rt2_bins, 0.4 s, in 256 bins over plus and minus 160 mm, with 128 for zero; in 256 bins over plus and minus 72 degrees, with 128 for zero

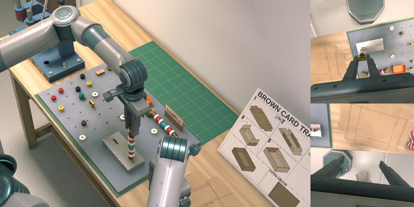R 463 -440 272, 0 0 -100, 0 -100 0, 128. L 550 -109 217, 0 0 -100, -3 100 0, 29. Base. Camera -8 -986 1480, 40 54 -74, 84 -54 5

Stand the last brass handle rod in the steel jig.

0 128 128 128 128 128 128 0 129 128 128 128 128 128 173 128 128 128
